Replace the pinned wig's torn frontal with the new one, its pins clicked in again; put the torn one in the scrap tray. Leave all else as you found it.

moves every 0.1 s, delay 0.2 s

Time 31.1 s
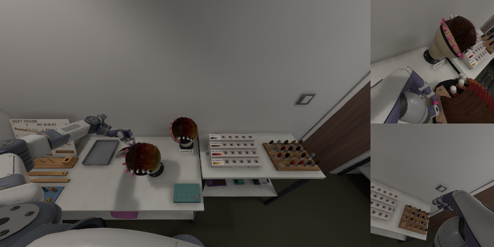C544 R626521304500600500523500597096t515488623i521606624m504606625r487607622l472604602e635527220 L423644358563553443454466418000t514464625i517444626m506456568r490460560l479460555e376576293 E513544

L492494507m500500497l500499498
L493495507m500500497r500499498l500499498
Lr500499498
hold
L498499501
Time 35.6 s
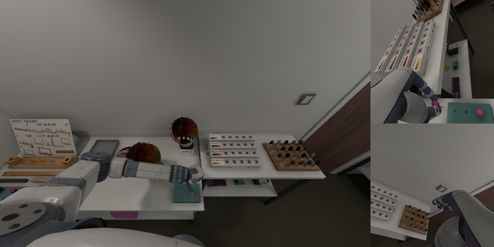C544 R626521304500600500523500597096t515488623i521606624m504606625r487607622l472604602e635527220 L517687321504600502414505450001t514465625i516443626m506456565r490458558l478459553e416611304 E513544

L500514499
hold
hold
hold
L500500500
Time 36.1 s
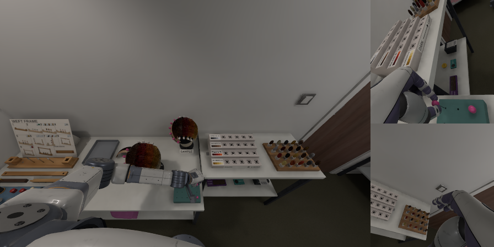C544 R626521304500600500523500597096t515488623i521606624m504606625r487607622l472604602e635527220 L517693320505600503414505450001t515465625i516443626m506456566r490458558l478459553e417614302 E513544

L500502501
L501503501
L501504501
L501503500
L500503500
L500502500
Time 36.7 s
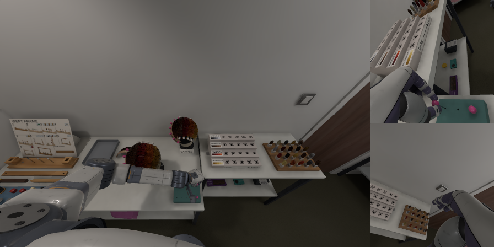C544 R626521304500600500523500597096t515488623i521606624m504606625r487607622l472604602e635527220 L517694320504600502414505450001t515465625i516443626m506456566r490458558l478459553e418614302 E513544

L500502500
L500502500
L500502500
L500502500
L500503500
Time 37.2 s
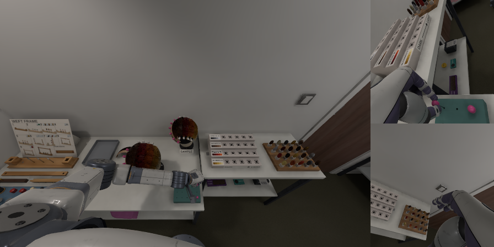C544 R626521304500600500523500597096t515488623i521606624m504606625r487607622l472604602e635527220 L517695320504600502414505450001t515465625i516443626m506456566r490458558l478459553e418615301 E513544

L500505500
L500506500
L500506500
L499506500
L499506500
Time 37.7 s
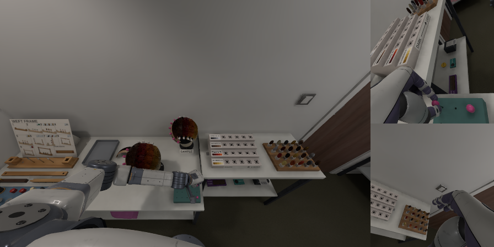C544 R626521304500600500523500597096t515488623i521606624m504606625r487607622l472604602e635527220 L517697320505600503414505450001t515465625i516443626m506456566r490458558l478459553e419615301 E513544

L500505500
L500505500t503492498l501501500
L500505500
L500506500
hold
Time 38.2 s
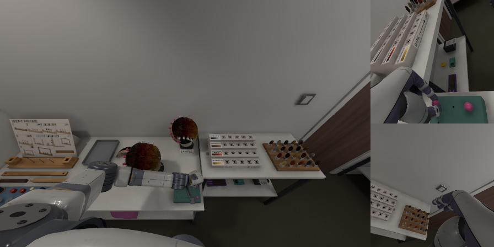C544 R626521304500600500523500597096t515488623i521606624m504606625r487607622l472604602e635527220 L517700320504600502414505450001t516465625i516443626m506456566r490458558l479459553e420617300 E513544

hold
hold
Lt501493498i501506498
Lt500498500i500502500
Lt500501500i500499500
Lt500503500i500497500
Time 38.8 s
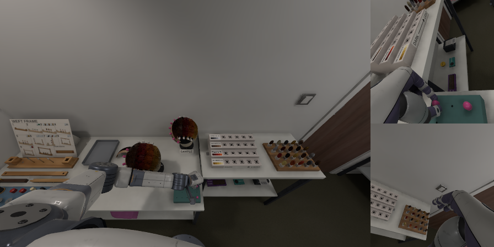C544 R626521304500600500523500597096t515488623i521606624m504606625r487607622l472604602e635527220 L517701320505600503414505450002t516466625i516443626m506456566r490458558l479460553e420617300 E513544

Lt500505499i499495499
Lt500507499i499491499m500501503r500500502l500500502
Lt500504500i499494500m500502504l500500503
Lm500502504r500503504
Lm500501503r500502504l500500503
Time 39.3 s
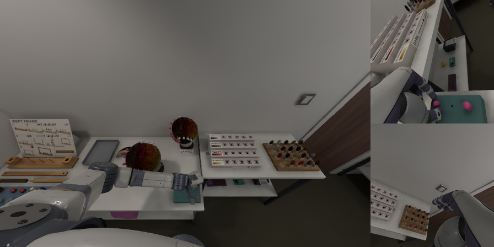C544 R626521304500600500523500597096t515488623i521606624m504606625r487607622l472604602e635527220 L517701320504600503414505450012t516473624i515435625m507457569r490458560l479460555e420617300 E513544

Lt500499500m500500502r500501505
Lm500499502
L500497500l500500501
L500492500m500499502
L500482501l500501501
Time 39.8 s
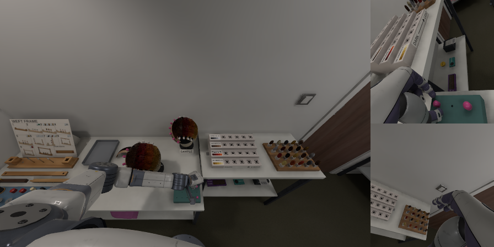C544 R626521304500600500523500597096t515488623i521606624m504606625r487607622l472604602e635527220 L517701320504600502414505450011t516472625i515434626m507458572r490460566l478460558e420617300 E513544

L500473502501500498500e490488509
L499462506501500494500
L498455509502500490500l501500501
L496449513502500487500
L493446515502500485500
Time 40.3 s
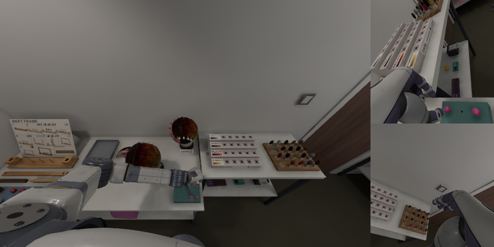C544 R626521304500600500523500597096t515488623i521606624m504606625r487607622l472604602e635527220 L517687322511599504414512450012t516472625i515434626m507457574r490460566l478461559e413611302 E513544

L490443517502499484500
L489444518502499484500
L486445519502499484500
L483446520501499483500
L479447520501499483500
